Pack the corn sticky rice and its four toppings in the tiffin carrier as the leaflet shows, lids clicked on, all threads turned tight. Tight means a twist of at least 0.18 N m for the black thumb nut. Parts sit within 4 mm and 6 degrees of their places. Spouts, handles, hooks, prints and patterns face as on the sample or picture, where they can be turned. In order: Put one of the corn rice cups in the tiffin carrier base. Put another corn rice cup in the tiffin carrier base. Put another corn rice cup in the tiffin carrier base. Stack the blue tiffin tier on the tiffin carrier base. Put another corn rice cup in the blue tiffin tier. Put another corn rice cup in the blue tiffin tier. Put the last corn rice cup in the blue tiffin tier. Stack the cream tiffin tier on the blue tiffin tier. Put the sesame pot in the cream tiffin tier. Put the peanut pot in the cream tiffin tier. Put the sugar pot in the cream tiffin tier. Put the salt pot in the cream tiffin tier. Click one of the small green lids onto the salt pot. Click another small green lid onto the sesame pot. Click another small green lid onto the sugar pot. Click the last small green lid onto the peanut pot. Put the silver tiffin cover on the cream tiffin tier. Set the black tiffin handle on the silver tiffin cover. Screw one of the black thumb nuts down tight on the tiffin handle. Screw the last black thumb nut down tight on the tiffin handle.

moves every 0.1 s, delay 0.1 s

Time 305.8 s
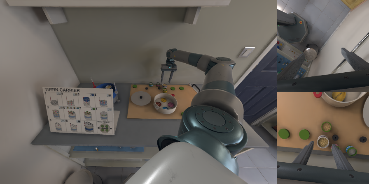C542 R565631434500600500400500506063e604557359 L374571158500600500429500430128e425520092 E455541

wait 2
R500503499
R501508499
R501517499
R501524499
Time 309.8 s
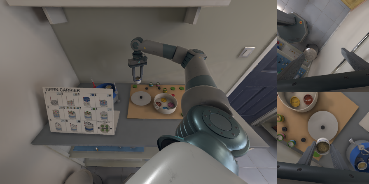C542 R495607407500600500410501457049e576552374 L374571158500600500429500430128e425520092 E455541

R431488510500492501500e431492515
R431490513500493501500e430492511
R431492512500492501500
R431494507501491501500
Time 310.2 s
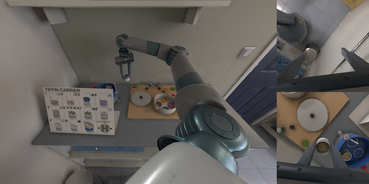C542 R472603410500600499414500449049e553549380 L375571158500600500429500430128e426521092 E455541

R433498496501488500500
R437502483501486500500
R447508465501484500500
R459513452501483501500
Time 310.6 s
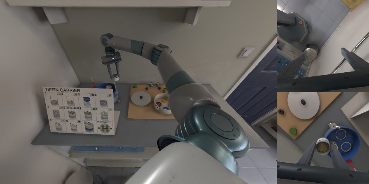C542 R450603408501600499422500437049e531548380 L375571157500600500429500430128e426521092 E455541

R471518446500483501500
R479520450500485501500
R487520464500489501500
R493518479
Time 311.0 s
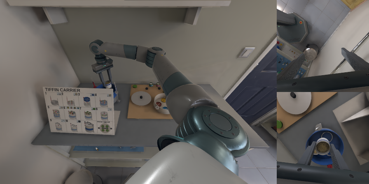C542 R440609392500600501435501424049e524551380 L375571157500600500429500430128e426521092 E455541

R498513491499497500500
hold
hold
hold
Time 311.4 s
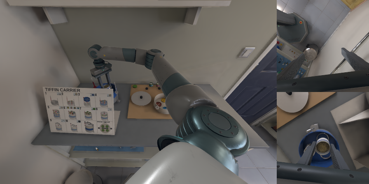C542 R438614389500600500438500422049e523553379 L375571157500600500429500430128e426521092 E455541

hold
hold
hold
R503499501
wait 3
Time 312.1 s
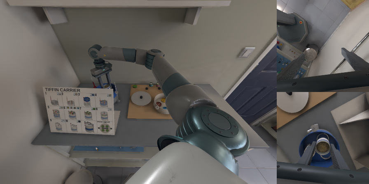C542 R439614389500600500438500422049e523554380 L375571157500600500429500430128e426521092 E455541

hold
R501505500
R501513500
R502526499
R502536499
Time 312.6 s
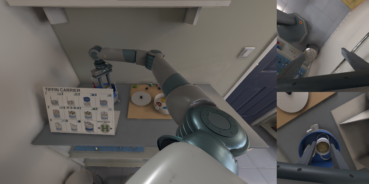C542 R439616389500600500438500422049e523554380 L375571157500600500429500430128e426521092 E455541

R502538500
R501533500
R501524500
R501517499e500507499
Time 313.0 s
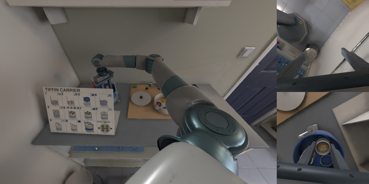C542 R439628389500600500438500422049e523560379 L375571157500600500429500430128e426521092 E455541

R501509499e499501500
R501504500500500501510
hold
hold
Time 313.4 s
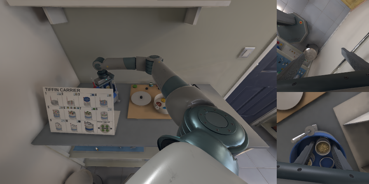C542 R439632389500600500438500422059e523561379 L375571157500600500429500430128e426520092 E455541

hold
hold
R502485500
R502469500
R501449500
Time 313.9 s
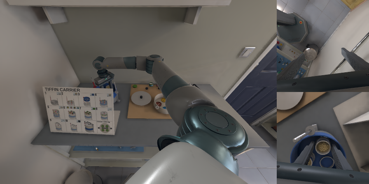C542 R439629389500600500438500422059e524561379 L375571157500600500429500430128e426520092 E455541

R503438500
R506431502500501500500
R513430506500503499500
R525435513500505499500
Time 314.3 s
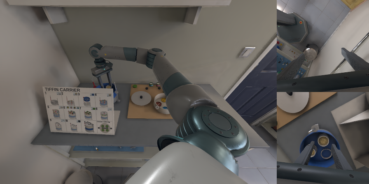C542 R440610389499600500438500422059e524552380 L375571157500600500429500430128e426520092 E455541

R536444519500507500500
R548459526500510500500
R557474530500512500500
R562489533500513500500
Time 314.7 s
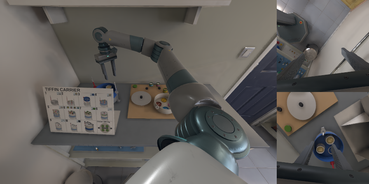C542 R451592396499600500431500428059e531544380 L375571157500600500429500430128e426520092 E455541

R565499533500513500505e552500499
R567505529500514500500
R569507523500516499500
R571507514500517499500
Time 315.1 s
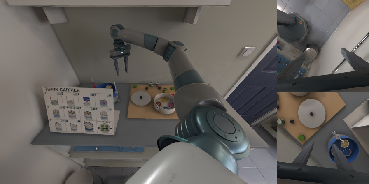C542 R472591406499600500420499439064e549543380 L375571157500600500429500430128e426520092 E455541

R572506506500519499500
R572505497500520500500
R572505490500521500500
R570504482500521500500
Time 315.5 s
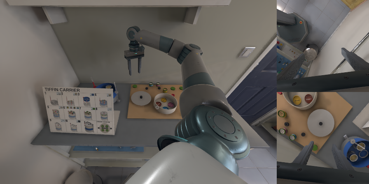C542 R496594408500600500409500458064e569546376 L375571157500600500429500430128e426520092 E455541

R569503476500521500500
R567502470499522499500
R565501466499522499500
R563501463499522500500
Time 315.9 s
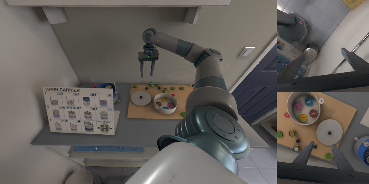C542 R518595401500600501402500482064e590550367 L374571158500600500429500430128e425520092 E455541

R563501462499521500500
R563501462499521500500
R563501462499522499500
R563501461499522499500e549512450 Le499500500
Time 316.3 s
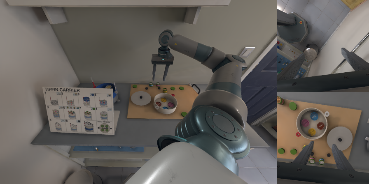C542 R539596389499600501400499506064e609553354 L374571158500600500429500430128e425520092 E455541

R562501462499522500500
R562502462499522500500e546509441
R563503463499523500500e545496433 Le500500500
R564503464499523500500e542481426
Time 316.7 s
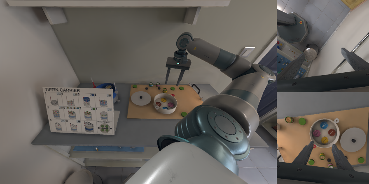C542 R559597376500600500405499532064e625557336 L374571158500600500429500430128e425521092 E455541

R564504466500524499500e538468421
R562504470500525499500e531461421
R560505473500525499500e523468427
R557507477500525500500e517480434
